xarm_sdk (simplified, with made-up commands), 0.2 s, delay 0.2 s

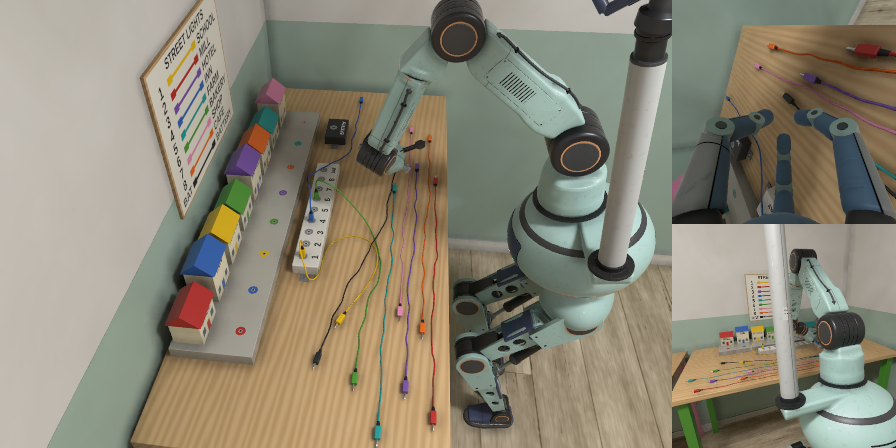R 356 -189 839, -15 -80 -59, 11 57 -81, 28, tips 0 -23 146, 19 11 147, -19 11 147. Base. Camera 329 1078 1790, 11 -71 -69, -99 -13 -2
arm.set_servo_cartesian([356.4, -189.2, 838.5, -125.8, 0.3, 169.1])
arm.set_gripper_position(169)
arm.move_thumb(0.0, -22.6, 146.3)
arm.move_index(18.7, 11.3, 146.7)
arm.move_middle(-19.1, 10.7, 147.0)
base.move(0.0, 0.0, 0.0)

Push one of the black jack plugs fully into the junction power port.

arm.set_servo_cartesian([357.9, -196.8, 821.4, -125.1, 0.2, 169.0])
arm.move_thumb(0.0, -23.1, 146.8)
arm.move_index(18.6, 11.3, 146.8)
arm.move_middle(-19.0, 10.7, 147.0)
